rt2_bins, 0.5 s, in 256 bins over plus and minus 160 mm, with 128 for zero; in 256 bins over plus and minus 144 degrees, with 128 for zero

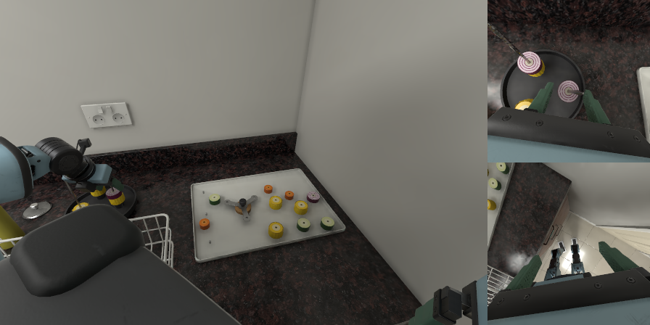R 263 -111 271, 16 0 -99, 0 -100 0, 110. L 267 705 101, 41 27 -87, 55 -84 0, 57. Base. Head 35 34. Camera 77 51 554, 68 47 -56, 57 -82 0

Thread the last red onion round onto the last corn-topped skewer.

0 128 128 128 128 128 128 0 131 124 213 128 128 128 122 128 128 128 128 128
